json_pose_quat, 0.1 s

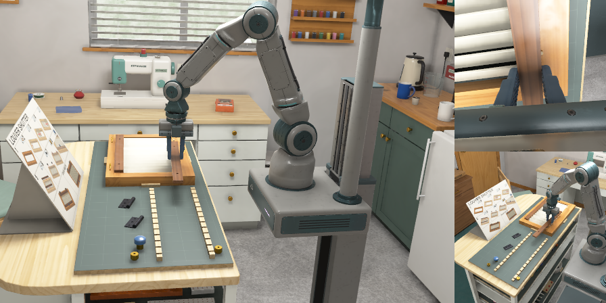R 427 -124 90, 0 0 -100, -100 7 0, 29. Base. Camera 624 1550 708, -21 -92 -33, -98 20 6
{"arm": {"position": [0.427, -0.124, 0.090], "rotation": [0.000, -0.682, 0.732, 0.003], "gripper": 0.029}, "base": [0.000, 0.000, 0.000]}

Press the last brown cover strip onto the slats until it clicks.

{"arm": {"position": [0.420, -0.186, 0.090], "rotation": [0.000, -0.688, 0.726, 0.003], "gripper": 0.000}}
